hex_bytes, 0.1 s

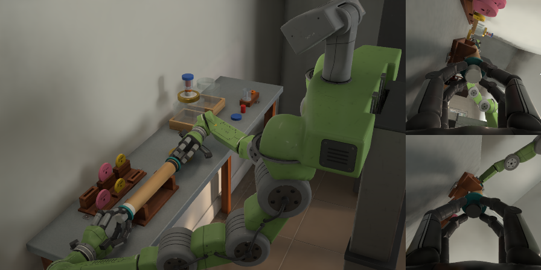R -113 891 1378, -44 10 -89, 55 -76 -36, 22, tips 18 -19 146, 18 19 146, -18 19 147, -18 -19 146. L -262 890 1074, 45 0 89, -30 -94 15, 21, tips 19 19 147, 18 -19 147, -18 -19 147, -18 19 147. Base. Camera 955, -1 50 87, 100 2 0

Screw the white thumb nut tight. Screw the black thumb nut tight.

800800800800800800DBB80181F80D8007E18018007E180080081F800800800800800800800E028007E08008008218008008208008007D87FF800800800
